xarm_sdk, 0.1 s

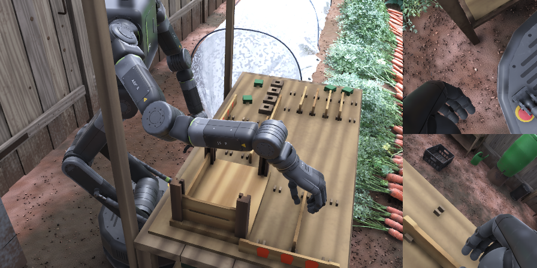R 570 -601 943, 0 0 -100, 99 -12 0, 16, tips 15 31 124, 21 62 126, 4 63 125, -13 63 121, -28 65 109. L 171 250 411, -65 5 -76, -76 8 65, 42, tips 15 -18 125, 21 -75 125, 4 -75 125, -12 -76 122, -27 -78 109. Base. Camera 368 -1355 1672, -7 82 -57, 100 8 -1
right.set_servo_cartesian([570.1, -601.3, 942.6, -179.9, -0.2, 83.1])
right.set_gripper_position(144)
right.move_thumb(15.0, 31.1, 124.0)
right.move_index(20.9, 62.0, 125.8)
right.move_middle(3.7, 62.7, 125.1)
right.move_ring(-12.7, 62.8, 121.2)
right.move_little(-28.1, 64.8, 108.8)
left.set_servo_cartesian([170.7, 250.1, 411.0, 139.5, -0.5, -95.3])
left.set_gripper_position(369)
left.move_thumb(15.1, -18.3, 124.5)
left.move_index(21.0, -74.7, 125.2)
left.move_middle(4.1, -75.3, 125.3)
left.move_ring(-12.4, -75.9, 121.7)
left.move_little(-27.3, -77.7, 109.0)
base.move(0.0, 0.0, 0.0)

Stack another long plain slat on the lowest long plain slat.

right.set_servo_cartesian([570.5, -601.3, 937.1, -179.9, -0.2, 83.1])
right.set_gripper_position(141)
right.move_thumb(15.0, 30.7, 124.0)
right.move_middle(3.7, 62.8, 125.0)
right.move_ring(-12.7, 62.9, 121.2)
right.move_little(-28.0, 64.8, 108.8)
left.set_servo_cartesian([170.7, 250.2, 411.0, 139.6, -0.5, -95.3])
left.set_gripper_position(368)
left.move_thumb(14.7, -18.3, 124.0)
left.move_index(20.9, -74.9, 125.2)
left.move_middle(4.1, -75.2, 125.4)
left.move_ring(-12.4, -75.7, 121.7)
left.move_little(-27.0, -77.3, 108.9)
